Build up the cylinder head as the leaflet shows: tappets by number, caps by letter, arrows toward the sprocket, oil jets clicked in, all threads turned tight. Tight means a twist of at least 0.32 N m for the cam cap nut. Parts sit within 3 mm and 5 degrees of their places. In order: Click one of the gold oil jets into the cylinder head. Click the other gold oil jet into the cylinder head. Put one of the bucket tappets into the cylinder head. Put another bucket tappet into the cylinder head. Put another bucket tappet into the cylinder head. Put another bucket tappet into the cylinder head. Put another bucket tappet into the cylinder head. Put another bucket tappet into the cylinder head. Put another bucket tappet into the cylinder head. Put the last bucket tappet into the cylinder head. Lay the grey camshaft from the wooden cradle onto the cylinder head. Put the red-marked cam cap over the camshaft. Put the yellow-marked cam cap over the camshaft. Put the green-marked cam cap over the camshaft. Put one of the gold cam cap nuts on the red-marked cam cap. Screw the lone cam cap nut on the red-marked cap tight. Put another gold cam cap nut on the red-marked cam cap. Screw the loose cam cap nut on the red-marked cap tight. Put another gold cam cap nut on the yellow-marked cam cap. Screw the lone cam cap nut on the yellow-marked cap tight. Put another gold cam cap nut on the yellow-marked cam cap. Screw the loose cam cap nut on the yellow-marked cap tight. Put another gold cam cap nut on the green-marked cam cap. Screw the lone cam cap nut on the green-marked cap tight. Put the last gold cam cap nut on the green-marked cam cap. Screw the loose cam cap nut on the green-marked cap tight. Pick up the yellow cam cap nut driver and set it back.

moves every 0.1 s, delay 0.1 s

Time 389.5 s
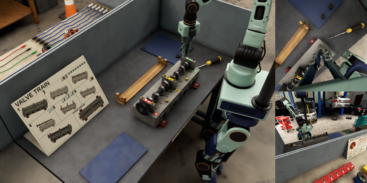C546 R563738559500600500593500536009e635620545

R499506501
R500505500
R500504500
R501504500
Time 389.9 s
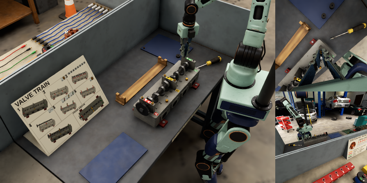C546 R562740559500600500593500536009e634620546

hold
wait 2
R502503499
hold
hold
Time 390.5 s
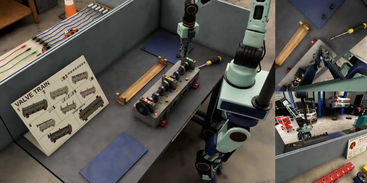C546 R562740559500600500593500536009e634620545

hold
R502501500
R501498500
hold
R500499500
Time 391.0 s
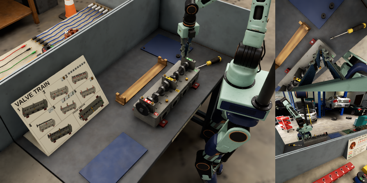C546 R563739559500600500593500536009e634620545

R500501500
R500503500
R500504500
R500503500
